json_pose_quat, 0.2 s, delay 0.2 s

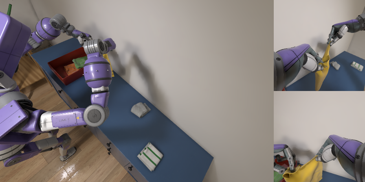R 584 -111 436, 17 46 -87, 98 -5 17, 0, tips 14 38 126, 17 52 126, 6 45 63, -10 43 55. L 541 -13 377, -14 -66 -74, -91 39 -17, 0, tips 15 -38 125, 24 -52 126, 7 -53 127, -10 -43 56. Base. Camera 180 -614 1000, 49 26 -83, 67 -73 16
{"right": {"position": [0.584, -0.111, 0.436], "rotation": [0.106, -0.687, -0.681, -0.230], "gripper": 0.000, "thumb": [0.014, 0.038, 0.126], "index": [0.017, 0.052, 0.126], "middle": [0.006, 0.045, 0.063], "ring": [-0.010, 0.043, 0.055]}, "left": {"position": [0.541, -0.013, 0.377], "rotation": [0.252, 0.488, -0.793, 0.262], "gripper": 0.000, "thumb": [0.015, -0.038, 0.125], "index": [0.024, -0.052, 0.126], "middle": [0.007, -0.053, 0.127], "ring": [-0.010, -0.043, 0.056]}, "base": [0.000, 0.000, 0.000]}

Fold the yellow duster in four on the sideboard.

{"right": {"position": [0.592, -0.110, 0.460], "rotation": [-0.019, -0.700, -0.692, -0.175], "thumb": [0.017, 0.066, 0.115], "index": [0.021, 0.028, 0.115], "middle": [0.006, 0.044, 0.063], "ring": [-0.010, 0.043, 0.056]}, "left": {"position": [0.547, -0.025, 0.361], "rotation": [0.296, 0.509, -0.752, 0.297], "thumb": [0.017, -0.065, 0.113], "index": [0.021, -0.040, 0.121], "middle": [0.005, -0.039, 0.119]}}
